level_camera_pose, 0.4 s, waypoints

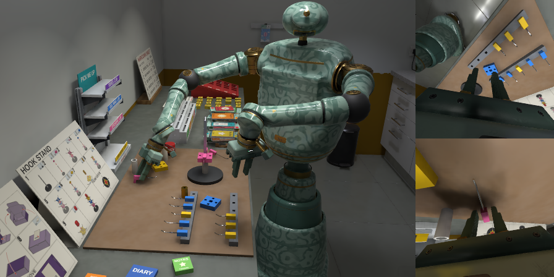R -269 712 1331, -44 86 -26, 49 0 -87, 30. L 109 558 1070, -11 97 23, -90 0 -44, 30. Base. Camera 1549, 0 38 92, 100 0 0
R433678583456586474549500413030 L527639517489597523410500456030 B500500500

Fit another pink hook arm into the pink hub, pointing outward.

R433678583456586474550500413000
